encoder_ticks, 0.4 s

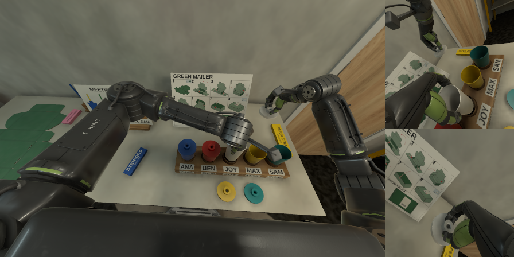R joints 36 46 -17 103 44 -86 19, 535 -336 202, 0 -1 -100, 100 3 0, 22, tips 15 29 124, 24 66 125, 6 65 125, -10 42 56, -22 42 51. L joints 83 -1 -95 107 46 -78 77, 355 -167 178, 0 0 -100, -81 59 0, 64, tips 15 -7 125, 24 -85 126, 7 -87 125, -10 -43 56, -22 -42 51. Torso joints 472. Base. Head 3 54. Camera 97 1 631, 59 3 -81, 5 -100 0
2454,2571,1858,3222,2545,1073,2267,22,15,29,124,24,66,125,6,65,125,-10,42,56,-22,42,51,2990,2033,969,3267,2569,1162,2929,64,15,-7,125,24,-85,126,7,-87,125,-10,-43,56,-22,-42,51,472,0,0,2048,2081,2661

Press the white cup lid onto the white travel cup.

2454,2571,1858,3222,2545,1073,2267,7,16,40,120,23,61,124,6,59,123,-11,43,56,-21,41,51,2986,2033,963,3268,2558,1163,2932,49,16,-21,125,23,-79,126,7,-79,124,-10,-44,56,-21,-41,52,472,0,0,2048,2081,2661
